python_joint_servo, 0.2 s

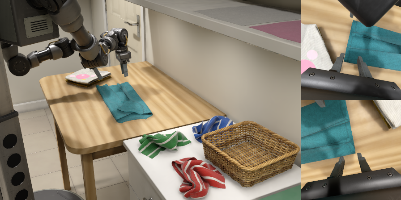R joints 33 -10 -29 65 26 -97 36, 591 -73 74, 8 -6 -100, 53 85 -1, 40. L joints 8 -7 -24 100 -25 -85 16, 476 2 74, 34 -25 -91, -54 -84 3, 40. Torso joints 870. Camera -685 -1298 691, 71 58 -40, 63 -78 -2
right.servo_j([0.580, -0.166, -0.505, 1.142, 0.452, -1.701, 0.628])
right.gripper.move(0.040)
left.servo_j([0.135, -0.121, -0.415, 1.743, -0.430, -1.482, 0.287])
left.gripper.move(0.040)
torso.move(0.870)

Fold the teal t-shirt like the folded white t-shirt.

right.servo_j([0.582, -0.184, -0.480, 1.070, 0.439, -1.652, 0.624])
left.servo_j([0.145, -0.103, -0.439, 1.692, -0.414, -1.449, 0.299])
